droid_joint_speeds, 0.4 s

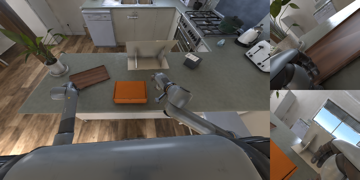R joints -11 53 -34 143 -15 -54 57, 454 -152 191, 41 8 -91, 89 19 42, 35, tips 16 21 123, 26 72 125, 6 73 124, -15 73 121. L joints -1 18 8 93 1 -49 23, 555 465 22, 17 8 -98, -90 -40 -19, 23, tips 17 -27 124, 25 -67 125, 6 -66 125, -14 -67 120. Torso joints 810. Base. Head -4 57. Camera 119 -5 652, 54 -4 -84, -7 -100 0

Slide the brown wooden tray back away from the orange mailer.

[0.00, 0.00, 0.00, 0.00, 0.00, 0.00, 0.00, 0.63, 0.000, 0.000, 0.000, 0.000, 0.000, 0.000, 0.000, 0.000, 0.000, 0.000, 0.000, 0.000, -0.02, -0.02, 0.00, 0.01, -0.03, 0.04, 0.01, 0.88, 0.001, -0.022, -0.003, -0.002, 0.016, -0.001, 0.000, 0.013, 0.000, 0.001, 0.016, 0.002, 0.000, 0.000, 0.000, 0.000, 0.00, 0.00]
